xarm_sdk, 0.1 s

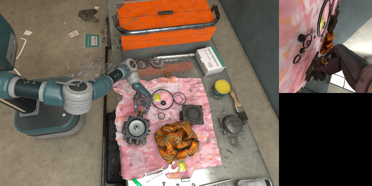R 615 -251 55, -32 -85 -42, 94 -35 1, 17, tips 15 25 124, 16 68 126, 7 45 71, -10 41 64, -21 40 58. Camera 553 -514 862, 8 40 -91, 99 -15 2
arm.set_servo_cartesian([614.6, -251.4, 54.8, 179.2, 65.4, 68.5])
arm.set_gripper_position(146)
arm.move_thumb(15.0, 24.7, 124.5)
arm.move_index(16.1, 67.7, 125.9)
arm.move_middle(6.9, 44.8, 71.4)
arm.move_ring(-10.1, 41.0, 64.3)
arm.move_little(-21.1, 39.9, 57.8)

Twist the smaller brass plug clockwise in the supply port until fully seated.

arm.set_servo_cartesian([614.7, -251.3, 54.7, 179.1, 65.4, 68.5])
arm.set_gripper_position(83)
arm.move_thumb(0.1, 30.4, 124.6)
arm.move_index(30.1, 62.1, 126.0)
arm.move_middle(6.9, 44.7, 70.5)
arm.move_ring(-10.2, 40.9, 63.8)
arm.move_little(-20.6, 39.9, 58.0)
